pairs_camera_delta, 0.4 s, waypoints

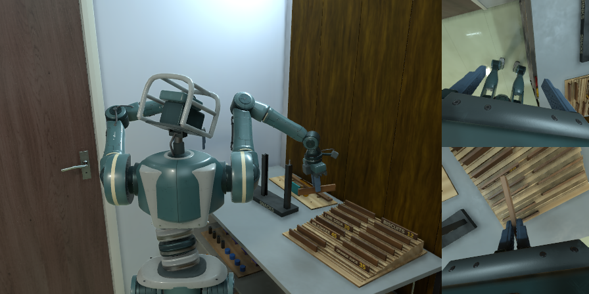R 389 166 1589, 18 92 35, 26 30 -92, 7. L -136 -2 1725, 1 95 32, 100 -2 2, 110. Base. Camera 918, -1 -95 -32

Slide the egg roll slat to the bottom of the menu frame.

R: position x=-36 y=-93 z=+70 rotation rx=-0.7 ry=-34.2 rz=-11.2 grip=-7 | L: position x=+0 y=+0 z=+0 | base forward=+0 left=+0 turn_left=+0.0
